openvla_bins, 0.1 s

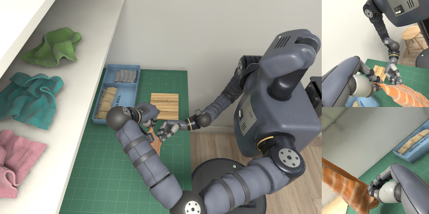R 3 145 1045, -60 73 -32, -79 -49 37, 0, tips 15 41 125, 24 47 124, 7 51 127, -10 43 56, -22 42 51. L -37 66 863, 2 48 88, -66 66 -35, 0, tips 11 -39 125, 23 -44 124, 7 -50 126, -10 -43 56, -22 -42 51. Base. Camera 1840, 0 -63 -78

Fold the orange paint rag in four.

126 125 129 132 127 126 0 128 128 128 128 128 128 128 128 128 128 128 128 128 128 128 127 129 128 128 121 118 0 128 128 128 128 128 128 128 128 128 128 128 128 128 128 128 128 128 128
